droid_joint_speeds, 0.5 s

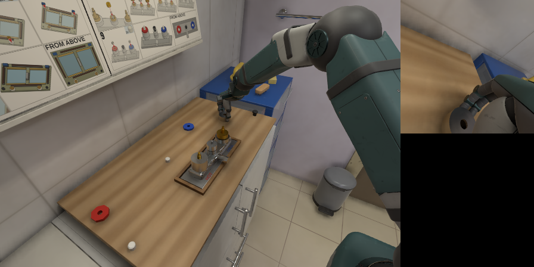R joints 43 48 80 15 0, 582 -466 77, 1 -2 -100, 73 -68 2, 43, tips 15 16 124, 24 74 126, 6 74 125. Torso joints 582. Base. Camera 268 228 553, 43 -67 -61, -85 -52 -2

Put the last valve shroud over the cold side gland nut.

[0.00, -0.06, 0.04, 0.02, 0.00, 0.71, 0.000, 0.003, 0.000, -0.001, -0.005, -0.001, 0.000, -0.002, -0.002, 0.000, 0.000, 0.000, 0.000]
